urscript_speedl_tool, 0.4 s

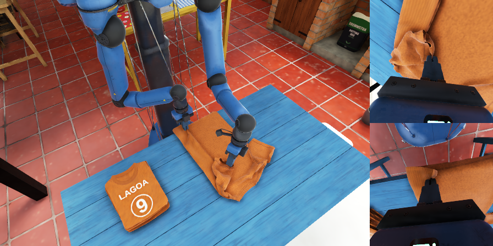R -60 865 651, 6 99 -10, 86 0 51, 3. L 142 864 440, -21 95 -25, 58 32 74, 2. Base. Camera 1676, -6 79 61, 100 7 0

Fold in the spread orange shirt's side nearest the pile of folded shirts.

speedl(in_tool([-0.001, 0.000, 0.002, 0.00, 0.00, 0.00]), a=5) # right
rq_move(207) # right
speedl(in_tool([0.001, 0.002, -0.001, 0.00, 0.00, 0.00]), a=5) # left
rq_move(208) # left
set_base([0.000, 0.000, 0.000])
